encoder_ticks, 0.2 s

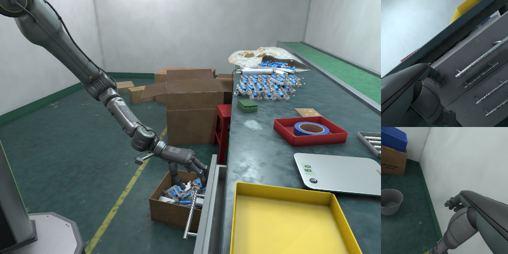R joints 36 15 99 11 -97 12, 728 -265 883, 0 0 -100, 100 0 0, 114, tips 18 -13 147, 25 124 148, 5 125 149, -15 125 145, -33 123 122. L joints -25 35 92 -35 -30 85, 371 663 586, 32 26 -91, -71 -57 -42, 70, tips 18 -11 148, 28 -99 149, 7 -99 149, -12 -48 78, -25 -46 71. Torso joints 691. Camera 969 246 1143, -75 51 -41, 57 82 -1
2462,2218,3180,2178,939,2184,114,18,-13,147,25,124,148,5,125,149,-15,125,145,-33,123,122,1766,2443,3096,1645,1705,3019,70,18,-11,148,28,-99,149,7,-99,149,-12,-48,78,-25,-46,71,691

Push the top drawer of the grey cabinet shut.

2462,2218,3180,2178,939,2184,114,18,-13,147,25,124,148,5,125,149,-15,125,145,-33,123,122,1838,2462,2991,1581,1741,3101,73,18,-11,148,28,-99,149,7,-104,149,-12,-48,77,-25,-46,71,691
